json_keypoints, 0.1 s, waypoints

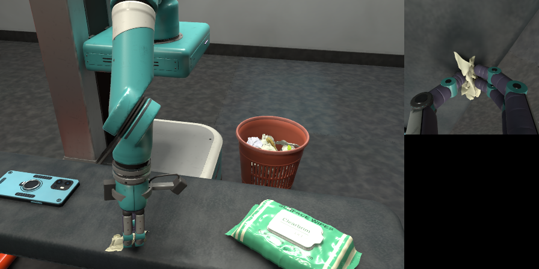R 174 -511 405, -6 -10 -99, 46 -89 6, 10, tips 0 -15 122, 10 10 123, -10 10 123. Camera 388 -926 876, -18 84 -51, 98 21 0
{"arm": {"points": [181.4, -499.1, 523.9, 166.8, -497.8, 403.9, 180.5, -524.2, 405.7], "thumb": [0.0, -14.6, 121.5], "index": [9.7, 9.6, 122.8], "middle": [-9.7, 9.6, 123.1]}}

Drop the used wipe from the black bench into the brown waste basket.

{"arm": {"points": [182.0, -497.9, 540.7, 169.7, -501.0, 421.0, 178.9, -518.7, 422.2], "thumb": [0.0, -0.6, 116.3], "index": [9.7, -5.8, 118.0], "middle": [-9.7, -5.5, 117.8]}}
